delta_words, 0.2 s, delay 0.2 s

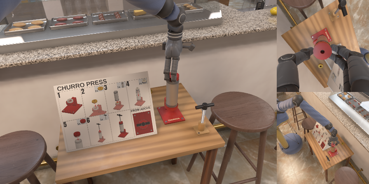R 131 512 852, -1 100 0, -32 -1 -95, 46, tips 0 -38 176, 15 31 178, -15 29 178. Base. Camera 758, -3 57 82, 100 5 0

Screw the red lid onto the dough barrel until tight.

R right 4 down 2 tipnear 1 cw 51 close 15t500511498i500489498m500489497 B500500500
